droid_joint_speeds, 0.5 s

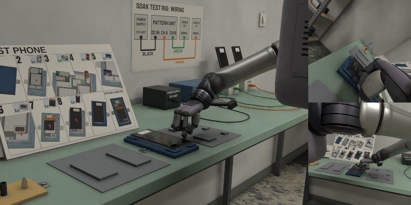R joints 80 56 71 95 -33 -44 -91, 434 -79 23, -4 31 -95, -1 95 31, 0, tips 18 37 67, 15 39 104, 5 37 63, -8 34 55. Torso joints 764. Base. Camera -155 598 310, 71 -68 -21, -69 -73 2

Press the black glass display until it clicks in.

[0.07, -0.11, 0.01, -0.07, 0.01, -0.02, 0.09, 1.00, 0.000, 0.000, 0.000, -0.002, 0.002, 0.001, 0.000, 0.000, 0.000, 0.000, 0.000, 0.000, 0.000, 0.000, 0.000, 0.000]
